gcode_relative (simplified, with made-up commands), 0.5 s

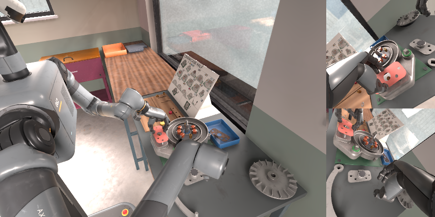R 533 -252 133, 1 -2 -100, 66 75 -1, 30, tips 17 24 123, 26 70 125, 6 70 124, -13 41 66. L 450 42 129, -2 -1 -100, -100 4 2, 39, tips 16 -16 124, 26 -70 125, 6 -73 124, -13 -41 62. Base. Camera 286 -575 702, 24 78 -58, 93 -35 -8

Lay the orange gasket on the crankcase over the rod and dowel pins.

T1 G91 G1 X0.0 Y0.0 Z0.0 A0.0 B0.0 C0.0 S30.4
T2 G91 G1 X-2.2 Y1.0 Z-5.7 A-1.1 B2.3 C0.0 S24.4
